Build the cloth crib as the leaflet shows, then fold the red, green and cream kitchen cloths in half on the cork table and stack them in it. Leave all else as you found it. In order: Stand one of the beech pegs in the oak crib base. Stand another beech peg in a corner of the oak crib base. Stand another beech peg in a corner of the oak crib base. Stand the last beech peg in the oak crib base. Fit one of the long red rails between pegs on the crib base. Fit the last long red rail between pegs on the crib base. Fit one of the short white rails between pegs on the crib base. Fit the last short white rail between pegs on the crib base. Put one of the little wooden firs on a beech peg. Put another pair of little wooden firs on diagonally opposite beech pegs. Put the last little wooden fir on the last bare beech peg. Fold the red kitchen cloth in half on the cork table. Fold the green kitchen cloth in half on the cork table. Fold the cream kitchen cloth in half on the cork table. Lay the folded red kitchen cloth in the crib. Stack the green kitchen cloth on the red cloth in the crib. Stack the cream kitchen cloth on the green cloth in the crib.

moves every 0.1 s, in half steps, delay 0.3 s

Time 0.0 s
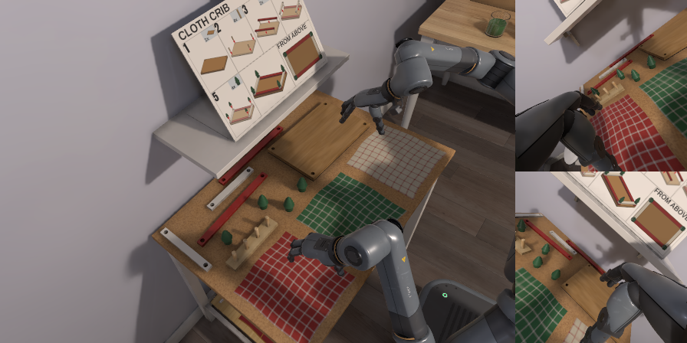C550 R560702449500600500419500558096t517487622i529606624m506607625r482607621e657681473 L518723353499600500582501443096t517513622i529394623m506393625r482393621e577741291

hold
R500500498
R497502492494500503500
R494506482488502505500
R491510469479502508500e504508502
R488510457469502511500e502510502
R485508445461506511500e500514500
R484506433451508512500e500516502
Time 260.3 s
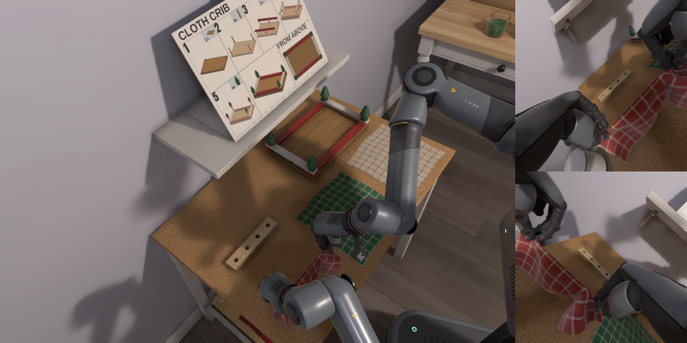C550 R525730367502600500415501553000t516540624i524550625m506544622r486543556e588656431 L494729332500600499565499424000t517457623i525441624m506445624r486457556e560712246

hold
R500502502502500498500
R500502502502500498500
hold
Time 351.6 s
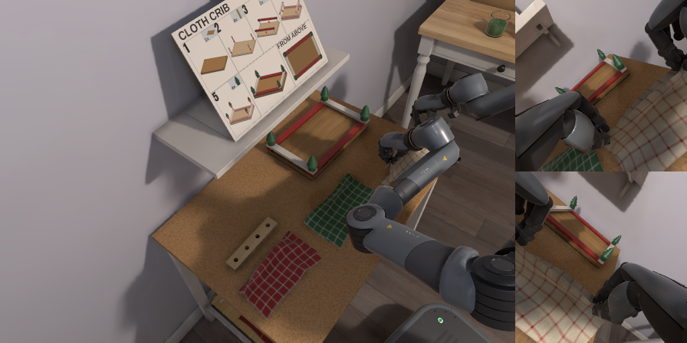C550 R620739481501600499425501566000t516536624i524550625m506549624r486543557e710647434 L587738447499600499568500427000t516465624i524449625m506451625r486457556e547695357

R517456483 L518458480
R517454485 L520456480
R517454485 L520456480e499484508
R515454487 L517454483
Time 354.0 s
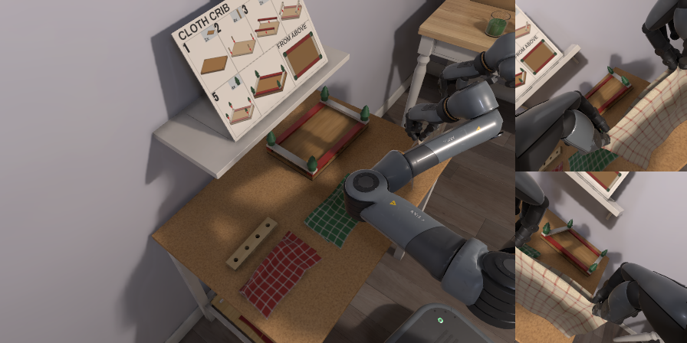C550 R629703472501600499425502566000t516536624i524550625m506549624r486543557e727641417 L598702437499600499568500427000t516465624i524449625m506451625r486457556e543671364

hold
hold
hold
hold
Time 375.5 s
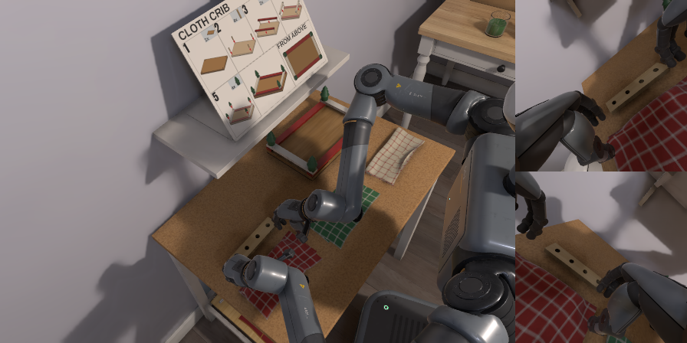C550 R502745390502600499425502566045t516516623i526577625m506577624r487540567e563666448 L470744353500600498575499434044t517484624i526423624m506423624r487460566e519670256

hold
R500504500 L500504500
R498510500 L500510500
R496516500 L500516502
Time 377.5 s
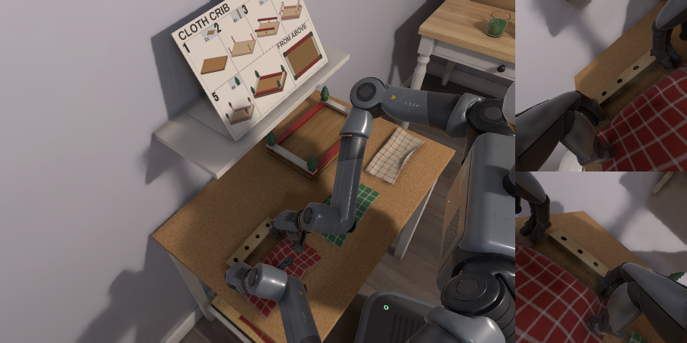C550 R500760390501600499424501565044t516516623i526577624m506577624r487540567e562674445 L469759354500600497576498435044t517484624i526423624m506423624r487460566e518679260

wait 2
Rt500505500i500495500m500495500 Lt500495500i500505500m500505500
Li499506500
Rm500495500
Rt500504500i500495500m500495500 L502506498t500497500i499506499m500504500
Rt500504500i500495500m500495500 Lt500497500i499507499m500504500
Ri500495500m500495500 Lm500504500
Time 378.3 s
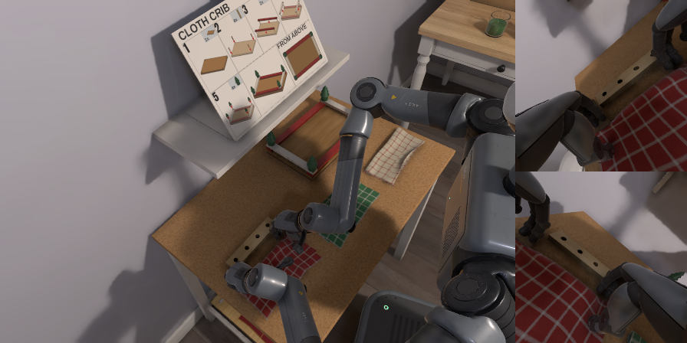C550 R500760390501600499424501565039t516518623i526575625m506573624r487540567e562674445 L468758354499600498576499435038t517481623i526425625m506426624r487460566e518679260

Rt501505500i499495500m500495500 Lt500497500m500504500
Ri499494500m500495500 Lt500496500i500504500m500504500
Rt501505500i499494500m500495500 Li500504500m500504500
Rt500505500i499493500m500495500 Lt500496500i500505500m500504500
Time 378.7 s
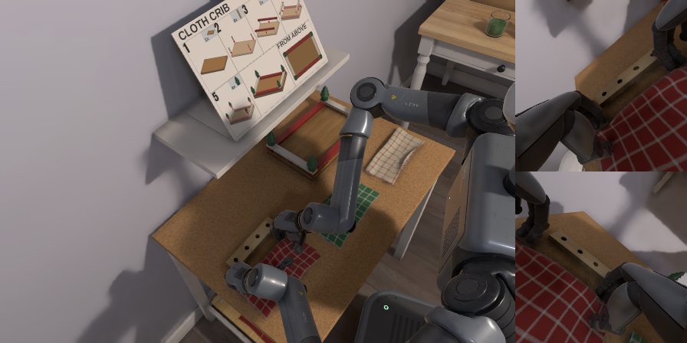C550 R500760390501600499424502565032t516520624i526571625m506568624r487540567e562674445 L468759354499600498576499435031t517478623i526430625m506431624r487460566e518679260

Rt500506500i499493499m500495500 Lt500496500i499506500m500504500
Rt500506500i499492499m500495500 Lt500496500i499506500m500505500
Rt500506500i499493500m500495500 Lt500496500i499507499m500505500
Rt500507500i500495500m500495500 Lt500496500i499508499m500505500
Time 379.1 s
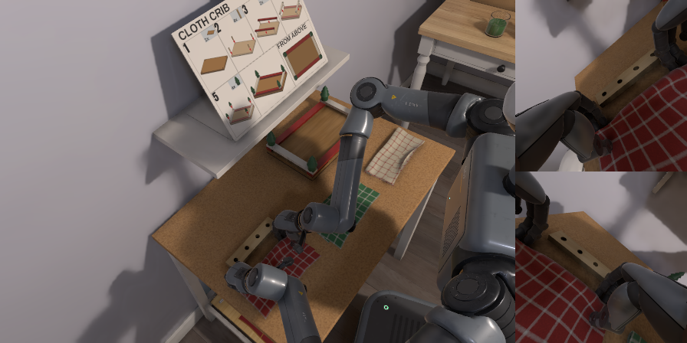C550 R500760390501600499424502565024t517524624i525566625m506562625r487540567e562674445 L468758354499600498576499435024t517475623i525432625m506436624r487460566e518679260

Rt500508500i499494500m500495500 Lt500496500i499507499m500505500
Rt501503499i499494500m500494500 Lt500495500i500505500m500505500
R498508502500500500500i499494500m500494500 Lt500495500i500505500m500506500
Ri499493499m500493499 Lt500494500i500505500m500506500
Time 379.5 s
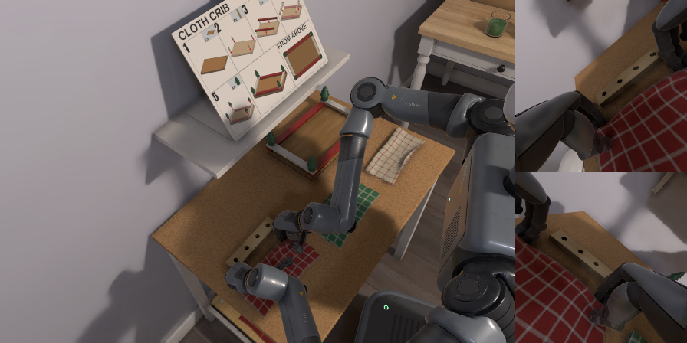C550 R500759389502600499424502565012t516527625i524557625m506555625r487540567e562674445 L469758354499600497576499435013t517471624i525440625m506442625r487460566e518679260

R500506502t501511498i500497498m500498498 Lt500493500i499505500m500506499
Rt501515497i500496498m500498497r500500497 Lt501493500i499505500m500507499
Rt502517496i500497498m500498497 Lt501497499i499506499
Rr500500497 Lt501491498i500504499m500504498
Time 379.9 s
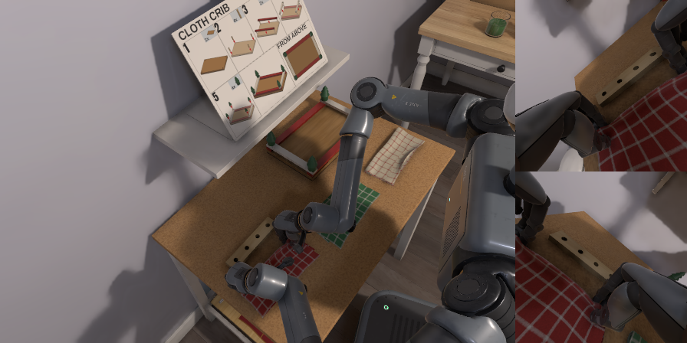C550 R500760390502600499424502565008t516526624i524552625m506551626r487540567e562674445 L469758354499600497576499435006t516468624i524445625m506446625r487460566e518679260

Rm500497499r500500497 Lt501486496i500506498m500506497r500499498
Rr500500497 Lt502483496i500506498m500507497r500500497
Rt502511498r500500497 Lm500507497r500500497
Rr500500497 Lr500500497
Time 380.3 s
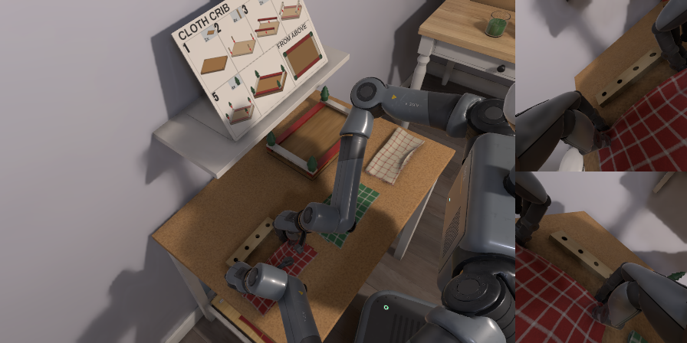C550 R500760389502600499424502565001t516533623i524551624m506550623r487540563e562674445 L469758354499600497576499435002t516468625i524449625m506449626r487460566e518679260

Lt502484495r500500497
Rr500501497 Li499507497m500508496r500500497
Ri500495499m500496498 Lr500500497
hold
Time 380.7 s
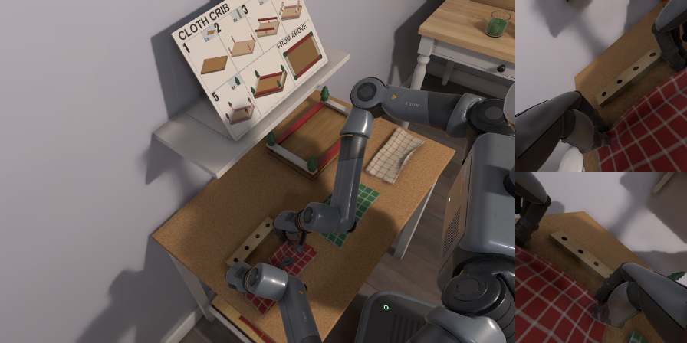C550 R500760389502600499424502565001t516533624i524551624m506550624r487540560e562674445 L469758354500600497576499435000t516466625i524449625m506449626r487460562e518679260

Rt502511497r500501499 Lr500499497
hold
Ri500495498m500495498r500501499
Lr500499499
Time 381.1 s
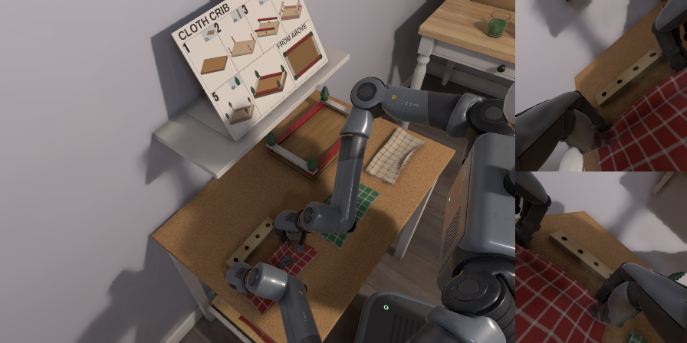C550 R500760389502600499424502565001t516533624i524551625m506550624r487541557e562674445 L469758354499600497576499435000t516466625i524448625m506450626r487460559e518679260

hold
Lr500499499
R500502502t502515495i499493497m500494497 L500504498t502481494i499509497m500509495r500499500
R500494502 L500496498
R500482500 L500484498t502481494
R500468500 L500470496t502481494
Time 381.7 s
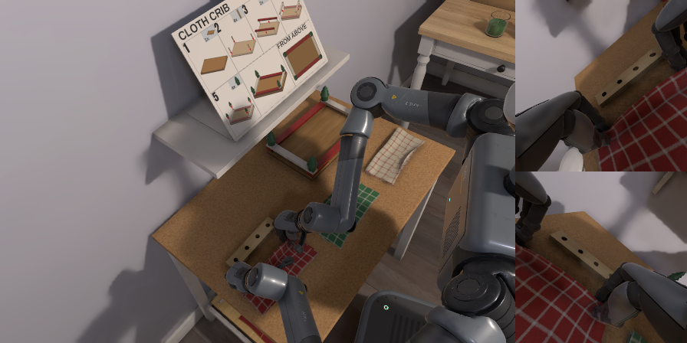C550 R500760390502600499424502565000t516534624i524551625m506550624r486543556e562674445 L469758354500600497576499435000t516466625i524448625m506450626r486457556e518679260

R504460498 L504460496
R508456497e501470506 L506456496
R508452495e503470508 L505454494
R508452495e503476506 L505452494
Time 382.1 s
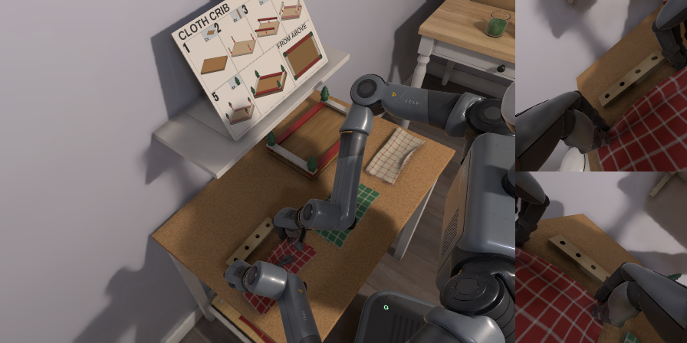C550 R500755390502600499424502565000t516534624i524551625m506550624r486543556e562672446 L469754354500600497576498435000t516465625i524449625m506450626r486457557e518677259

R508454495e505476508 L505452494
R508454495e504474506 L507454493e505468490
R508454499500498498500 L510454495500498498500e503466492
R506452501500496498500 L510454499500496498500
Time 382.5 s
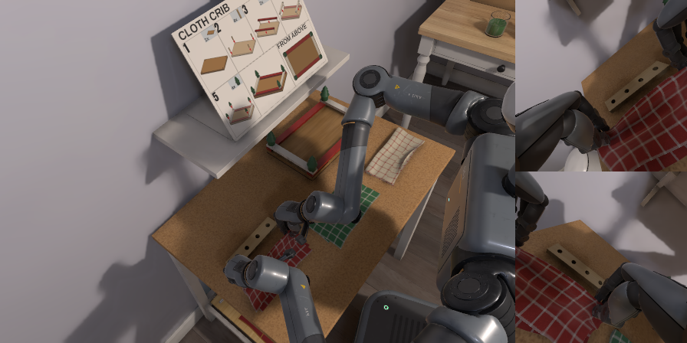C550 R502744388501600499424502565000t516534624i524551625m506550624r486543556e563665447 L470743352500600497576499435000t516465625i524449625m506450626r486457557e519669255

R509456509500494498500 L514456501498494500500
R507454511500492500500 L516454503498492500500
R507456513500492500500 L516456505500492500500
R507458515500492500500 L517458507500492500500
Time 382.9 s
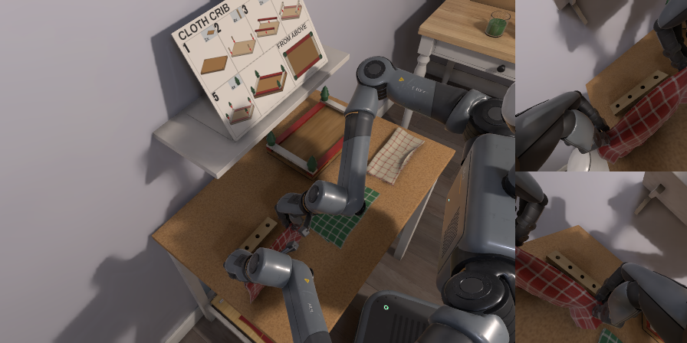C550 R503735388502600499423503564000t516534624i524551625m506550624r486543556e564661449 L472734352500600497577498437000t516465625i524449625m506450626r486457557e520664254

R510462519500490500500e526470520 L521462510500492500500
R512470523500490500500 L525470514500490500500
R515478531500488500500 L530478520500488500500
R517486537500486500500 L536486525498488500500
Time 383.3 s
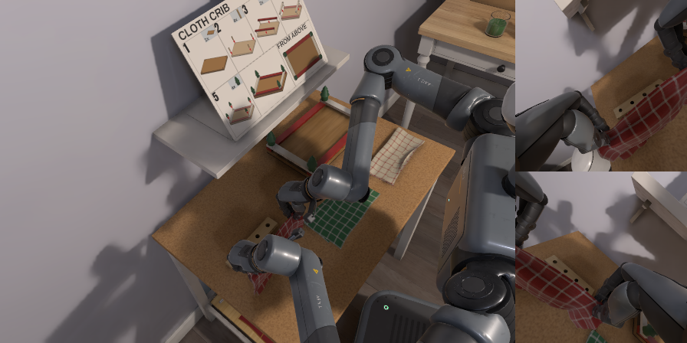C550 R504726391502600499419503559000t516534624i524551625m506550624r486543556e569656453 L476725353500600497581498441000t516465625i524449625m506450626r486457557e521661253

R515490535500488500500 L534490525498488500500
R515494529500490500500 L528494522500490500500
R510496523500492500500 L521496516500492500500
R507496515500494500500 L515496509500494500500
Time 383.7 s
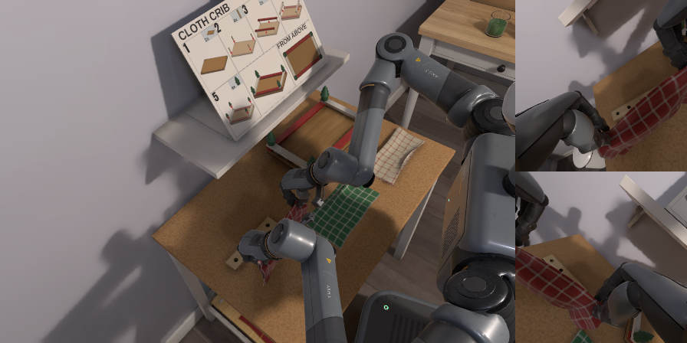C550 R508721398502600499414502551000t516534624i524551625m506550624r486543556e577652459 L483720357500600497586498449000t516465625i524449625m506450626r486457557e519660255

R505498512 L511498507500496500500
R503498506500498498500 L508498505
R502500504
R500498502
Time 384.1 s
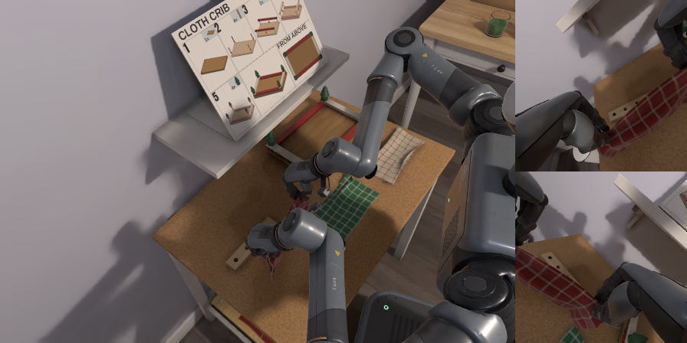C550 R510720403502600499412502547000t516534624i524551625m506550624r486543556e584651464 L487719360501600497589498454000t516465625i524449625m506450626r486457557e517662259

hold
hold
hold
hold
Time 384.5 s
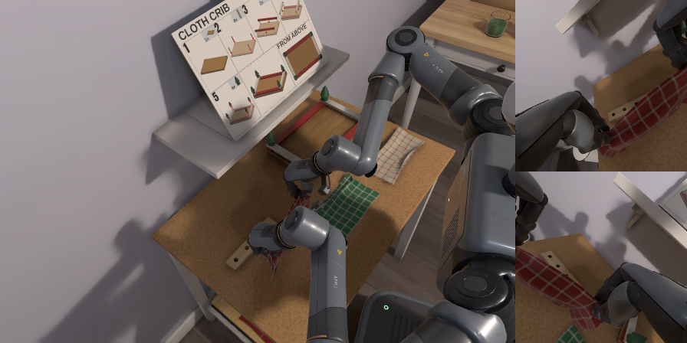C550 R510720403503600499411503546000t516534624i524551625m506550624r486543556e585651464 L488719361501600497589498454000t516465625i524449625m506450626r486457557e516662259

hold
hold
hold
hold
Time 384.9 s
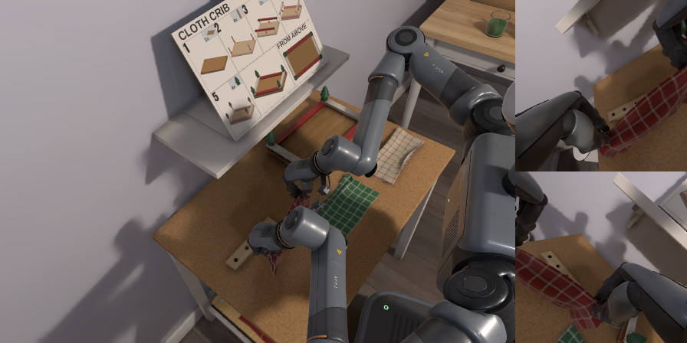C550 R510720403503600499411503546000t516534624i524551625m506550624r486543556e584651464 L488719361501600497589498454000t516465625i524449625m506450626r486457557e516662259

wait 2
B500500497
B500500488
B500500473
R502500504 L502500504 B500500458
B500500446
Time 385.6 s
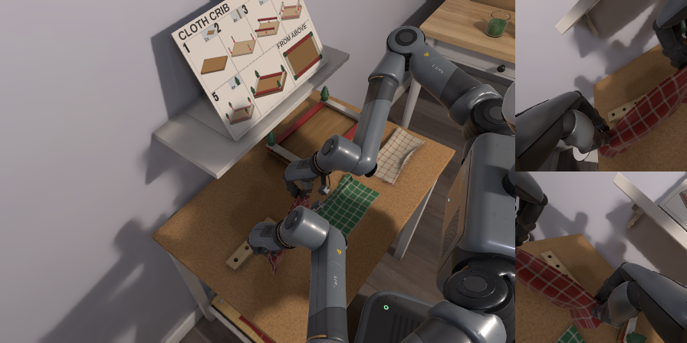C550 R510720404503600499412503547000t516534624i524551625m506550624r486543556e585651464 L488719361501600497589498454000t516465625i524449625m506450626r486457557e516662259

B500500436
R502500502 B500500430
L500500500 B500500425
B500500425
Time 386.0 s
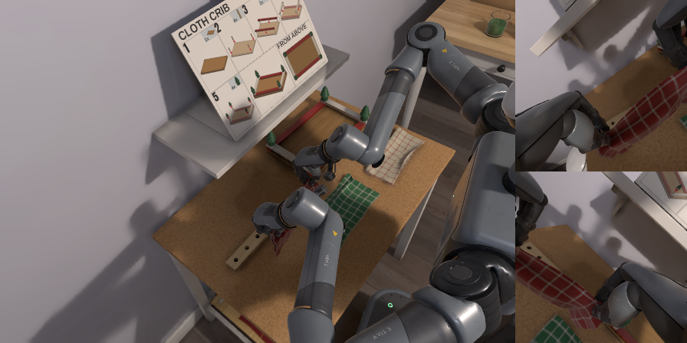C550 R521720420503600499420503560000t516534624i524551625m506550624r486543556e604651468 L493719381500600497581498441000t516465625i524449625m506450626r486457557e504663276

B500500426
R502500502 B500500431
B500500439
B500500450
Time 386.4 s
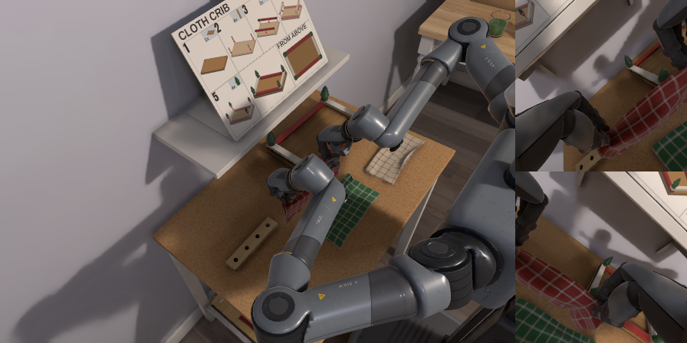C550 R538720437503600498433503574000t516534624i524551625m506550624r486543556e626651468 L503719405500600497568498426000t516465625i524449625m506450626r486457557e495663297

B500500462
R498498496 B500500476
R498498498502500500500 L498500496 B500500490
R496500498
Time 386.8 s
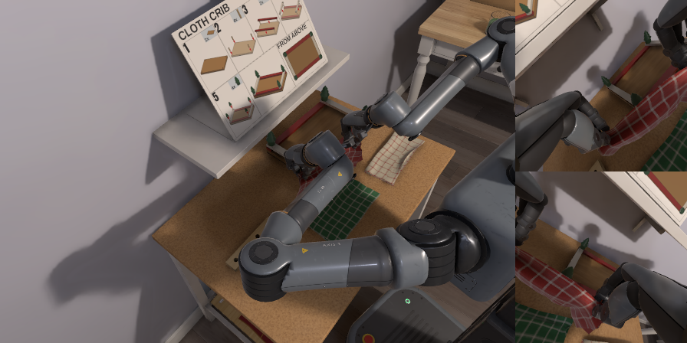C550 R557720450502600498447503585000t516534624i524551625m506550624r486543556e652651464 L516719425499600497553498415000t516465625i524449625m506450626r486457557e488663324

hold
hold
hold
hold
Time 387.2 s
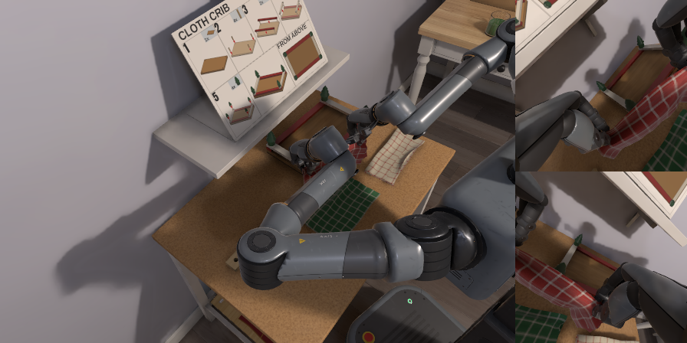C550 R558720451502600498449502586000t516534624i524551625m506550624r486543556e654651463 L518719427499600497551498414000t516465625i524449625m506450626r486457557e488662326

hold
hold
hold
hold
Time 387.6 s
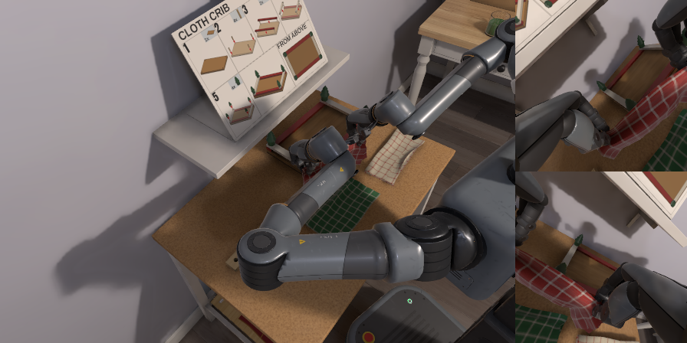C550 R558720451502600498449502586000t516534624i524551625m506550624r486543556e654651463 L518719427499600497551498414000t516465625i524449625m506450626r486457557e488662325

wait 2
R506500505500498500500 L508500503500498500500
R513500515500496500500 L517502509500496500500
R520502524500494500500 L525502516500494500500
R527504530500492500500 L532502519500492500500
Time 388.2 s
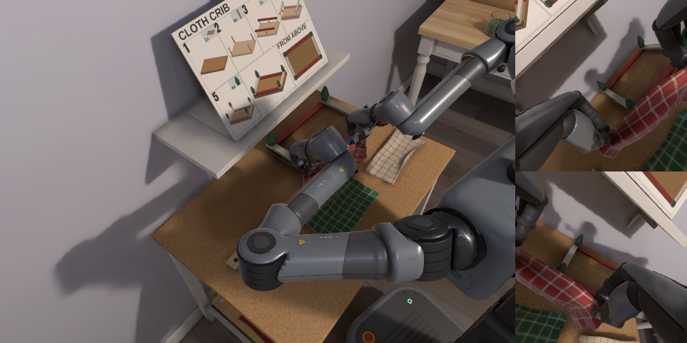C550 R558720451502600498449502586000t516534624i524551625m506550624r486543556e654651463 L518719427499600497552498414000t516465625i524449625m506450626r486457557e488663326

R533504535500492500500 L540504523500492500500
R535504539500490500500 L544504524500490502500
R535504539500490500500 L544504526500490502500
R535504539500490500500 L544504526500490500500
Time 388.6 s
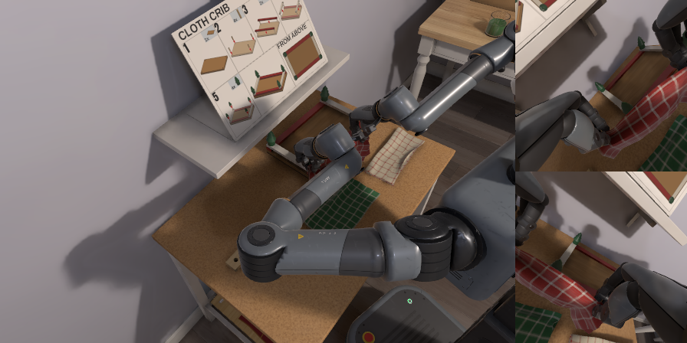C550 R563721456502600499445502583000t516534624i524551625m506550624r486543556e663651462 L524720430500600498556498417000t516465625i524449625m506450626r486457557e488666334

R534504541500490500500 L542504526500490500500e515508561
R532504541500490500500e541488482 L543506528500492500500
R530506544500492500500 L539508533500492500500
R526508546500494502500 L533510535500492500500
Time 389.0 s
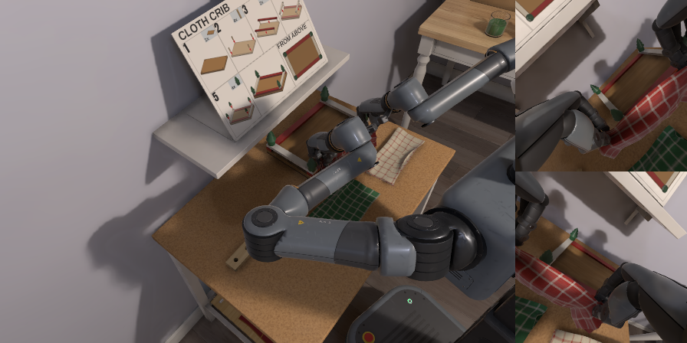C550 R570722464502600499439502579000t516534624i524551625m506550624r486543556e672650460 L532721435500600497561498421000t516465625i524449625m506450626r486457557e490670344

R524512548500494500500 L529512538500492500500
R522512546500492500500 L529512538500494500500
R518508541 L525508534500496500500
R515506533500496500500 L520506526500496500500
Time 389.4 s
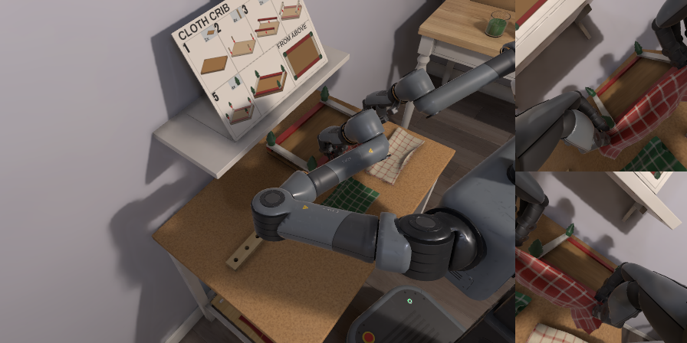C550 R576723473502600499434502575000t516534624i524551625m506550624r486543556e679649457 L540723442500600497566498425000t516465625i524449625m506450626r486457557e494672357

R512504523 L513506517
R507504515500498500500 L509504511502498500500
R505502510 L505502508
R503500506 L503500506
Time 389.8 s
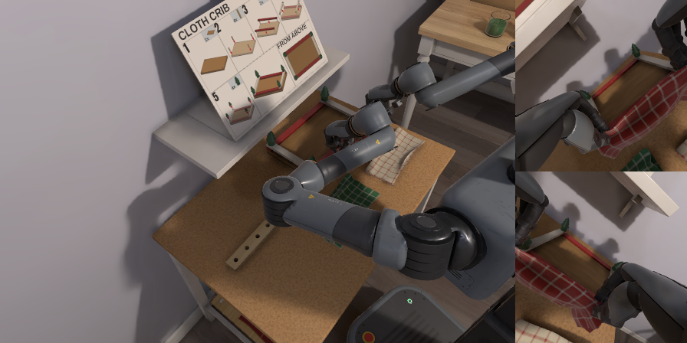C550 R580725482503600499431503572000t516534624i524551625m506550624r486543556e683649455 L546725449500600497569498428000t516465625i524449625m506450626r486457557e499674366

L502500502
L502500500
R500500500
hold
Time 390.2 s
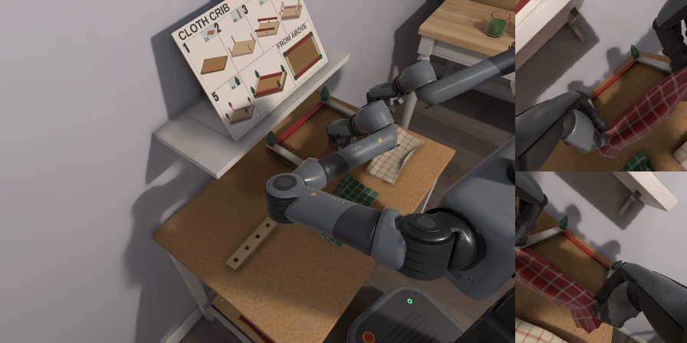C550 R582726484503600499430503572000t516534624i524551625m506550624r486543556e683649455 L547725451500600498570498428000t516465625i524449625m506450626r486457557e501675368

hold
hold
hold
hold
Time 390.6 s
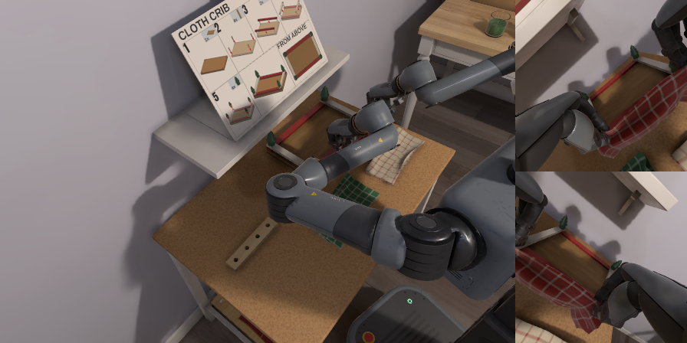C550 R582726485503600499430503572000t516534624i524551625m506550624r486543556e683649455 L547725451500600498570498428000t516465625i524449625m506450626r486457557e501675368

hold
R496502504 L496502504
R493504509 L493506507
R489508513 L487510511
R483512515 L483512515
R481514518 L480512520
R480514520 L478514520
R480514522 L478514520500498500500e502496504
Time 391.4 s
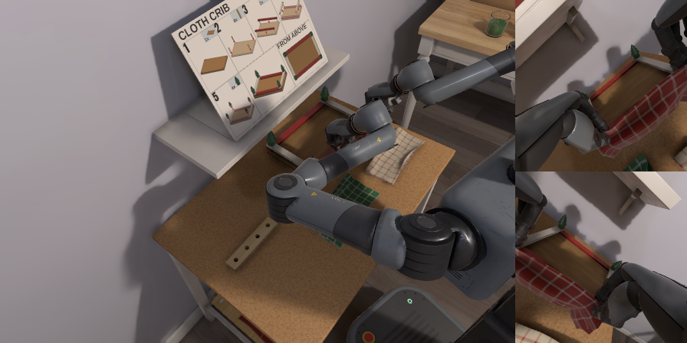C550 R580727487503600499430503572000t516534624i524551625m506550624r486543556e681650456 L545727453500600498570498428000t516465625i524449625m506450626r486457557e501676368

R478514522 L478514520
R478512522500500502500 L478512522502500502500
R478510522502500504500 L478512522
R480510522 L478510522502500502500
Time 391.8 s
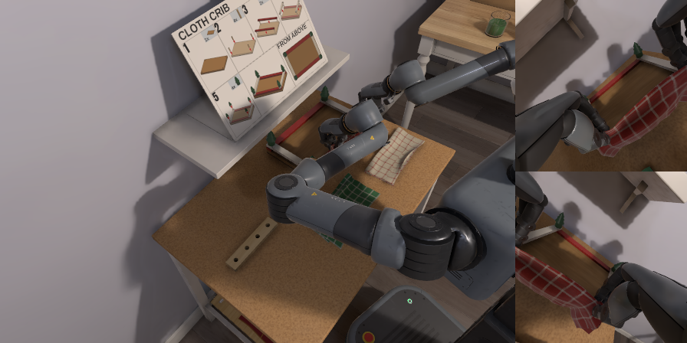C550 R575731491503600499430503572000t516534624i524551625m506550624r486543556e675652459 L541730458500600497570498429000t516465625i524449625m506450626r486457557e502676369

R478510522502500502500e475504508 L478510522502500502500
R478510522502500502500 L478510522502500502500
R478508522 L478510520502500502500
R478510522502500502500 L478510520504500504500
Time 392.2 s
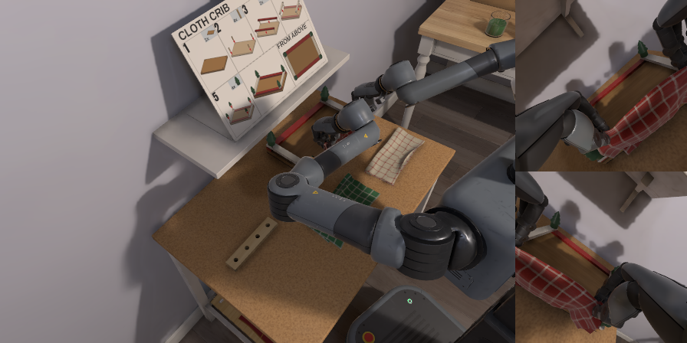C550 R571733495502600499430501572000t516534624i524551625m506550624r486543556e672655460 L537732462499600498570499429000t516465625i524449625m506450626r486457557e502676370

R478512522504500504500 L478512520
R480514522504500504500 L480512522504500502500
R482514522504500504500 L480512522504500504500e504498506
R480512520504500504500 L480514520
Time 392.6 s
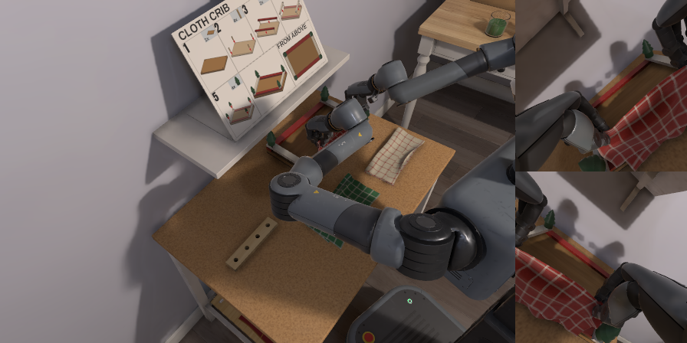C550 R566735500501600501430500572000t516534624i524551625m506550624r486543556e666656462 L532734467497600500570502429000t516465625i524449625m506450626r486457557e503677371

R480512520504500506500 L478514520504500504500
R480514520 L480514520504500504500
R480514520504500504500 L480514520504500504500
R480516522 L480516520
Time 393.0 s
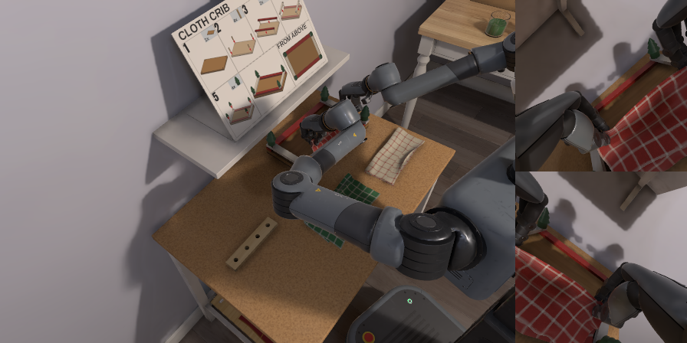C550 R561738505498600504430496572000t516534624i524551625m506550624r486543556e661660464 L527737472495600502570505429000t516465625i524449625m506450626r486457557e505678372

R482518520502500502500 L477516518502500502500
R480518520 L479518518
R480516520502500502500 L480518520502500502500
R482518520 L480518520
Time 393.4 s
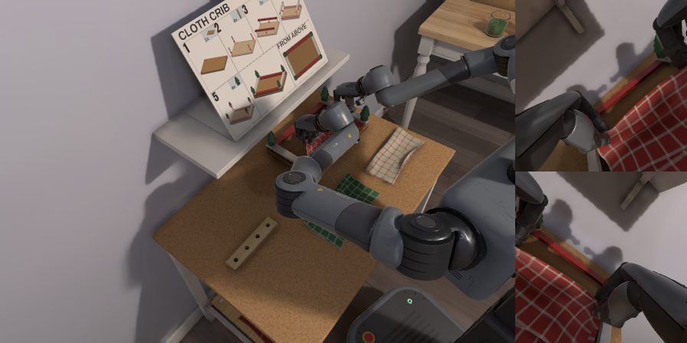C550 R557741509496600506431493572000t516534624i524551625m506550624r486543556e658663464 L523740476493600504570508429000t516465625i524449625m506450626r486457557e506680374

R482518520 L482518520
R482520520e472510498 L479518518502500502500
R482518520502500502500e472508498 L479518518
R483514515e478510498 L483516515
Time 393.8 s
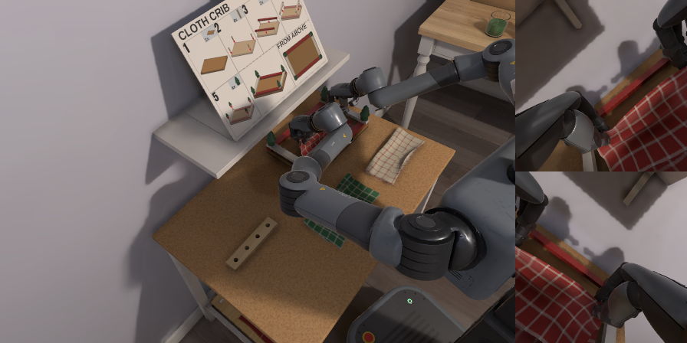C550 R552746514495600507430492571000t516534624i524551625m506550624r486543556e651668464 L518745481492600505570509429000t516465625i524449625m506450626r486457557e509682376

R487512513e482512498 L487512513
R491508511 L491508509
R495504506 L492506505
R496502504 L496504502
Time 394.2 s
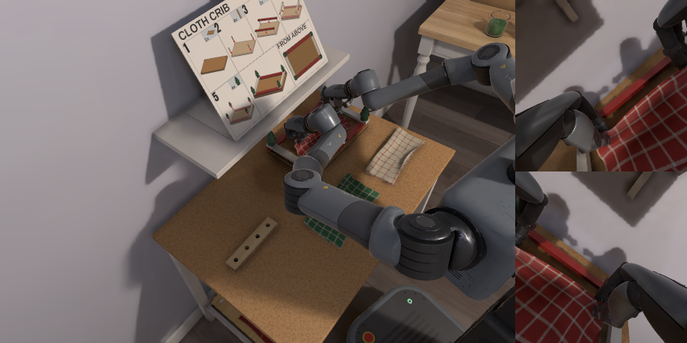C550 R549749518494600507430491571000t516534624i524551625m506550624r486543556e646669464 L514748485492599506570510429000t516465625i524449625m506450626r486457557e511683378

R498502502 L498502502
L498500502
hold
R500500500
